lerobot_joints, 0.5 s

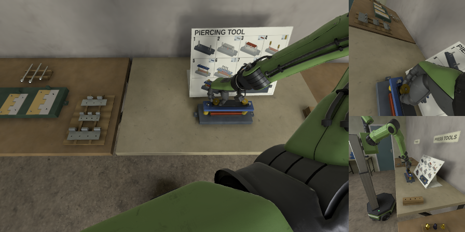R joints -52 119 113 -9 99, 430 -345 121, -6 -4 -100, 91 40 -7, 23, tips 15 27 125, 24 65 126, 7 65 126, -10 40 66. Torso joints 793. Base. Camera 113 -25 683, 48 -19 -86, -37 -93 0
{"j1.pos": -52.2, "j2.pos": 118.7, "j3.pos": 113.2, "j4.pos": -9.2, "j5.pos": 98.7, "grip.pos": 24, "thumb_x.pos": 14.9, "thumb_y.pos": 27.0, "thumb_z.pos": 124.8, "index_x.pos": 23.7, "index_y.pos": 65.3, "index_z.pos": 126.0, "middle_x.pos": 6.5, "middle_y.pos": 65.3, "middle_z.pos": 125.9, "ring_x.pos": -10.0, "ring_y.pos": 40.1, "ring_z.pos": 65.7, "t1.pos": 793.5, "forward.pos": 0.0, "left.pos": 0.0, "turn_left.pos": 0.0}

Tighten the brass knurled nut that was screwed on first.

{"j1.pos": -52.2, "j2.pos": 118.1, "j3.pos": 114.1, "j4.pos": -11.7, "j5.pos": 101.4, "grip.pos": 4, "thumb_x.pos": 19.3, "thumb_y.pos": 64.0, "thumb_z.pos": 108.1, "index_x.pos": 21.0, "index_y.pos": 46.1, "index_z.pos": 119.3, "middle_x.pos": 5.0, "middle_y.pos": 47.4, "middle_z.pos": 117.2, "ring_x.pos": -10.0, "ring_y.pos": 40.6, "ring_z.pos": 61.0, "t1.pos": 793.4, "forward.pos": 0.0, "left.pos": 0.0, "turn_left.pos": 0.0}
